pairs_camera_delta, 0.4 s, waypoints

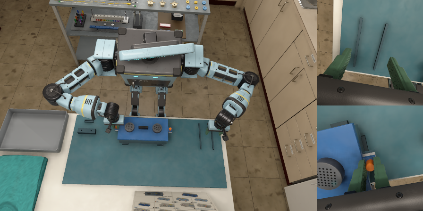R -259 131 1345, -5 50 87, -100 -3 -5, 15. L 322 161 1293, -6 48 87, -100 -6 -4, 68. Base. Camera 1358, 5 -48 -88

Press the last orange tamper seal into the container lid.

R: position x=-2 y=+3 z=+6 rotation rx=+0.5 ry=+0.1 rz=+0.1 grip=-7 | L: position x=+0 y=+1 z=-1 rotation rx=+0.1 ry=+0.0 rz=+0.0 | base forward=+0 left=+0 turn_left=+0.0
